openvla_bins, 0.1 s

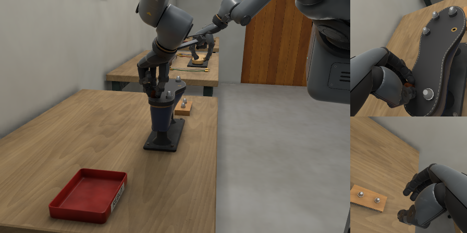R 107 -243 1261, -3 94 34, -93 -14 33, 29, tips 17 24 124, 26 69 125, 6 69 125, -13 40 67. L -56 -70 899, -2 94 34, 63 28 -72, 7, tips 17 -36 122, 24 -57 122, 6 -62 125, -13 -41 57. Base. Camera 416, 2 -94 -34

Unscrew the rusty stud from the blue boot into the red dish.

128 128 128 128 128 128 78 128 128 128 128 128 128 128 128 128 128 128 128 128 128 128 130 103 121 0 128 128 128 128 128 128 128 128 128 128 128 128 128 128 128
